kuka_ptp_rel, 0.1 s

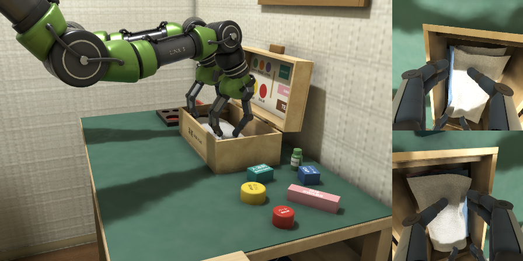R joints -14 33 67 -7 -72 -165, 665 -78 82, -21 0 -98, -98 0 21, 33, tips 0 -26 146, 12 24 147, -12 24 147. L joints -13 31 69 -6 -73 -166, 661 89 82, -21 0 -98, 98 0 -21, 34, tips 0 26 145, 12 -25 146, -12 -25 146. Torso joints 634. Base. Camera 293 -872 397, 32 88 -34, 94 -34 0

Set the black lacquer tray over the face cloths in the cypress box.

R: PTP_REL {A1 -0.03, A2 -0.54, A3 1.39, A4 0.12, A5 -0.22, A6 0.04}
R: GRIP(40.8)
R: SET_thumb({thumb_x 0.0, thumb_y -5.4, thumb_z 0.1})
R: SET_index({index_x 0.0, index_y 6.1, index_z 0.0})
R: SET_middle({middle_x 0.0, middle_y 5.3, middle_z -0.1})
L: PTP_REL {A1 -0.03, A2 0.02, A3 0.48, A4 0.00, A5 -0.50, A6 -0.02}
L: GRIP(41.1)
L: SET_thumb({thumb_x 0.0, thumb_y 6.1, thumb_z 0.1})
L: SET_index({index_x 0.0, index_y -5.9, index_z 0.2})
L: SET_middle({middle_x 0.0, middle_y -5.2, middle_z 0.2})
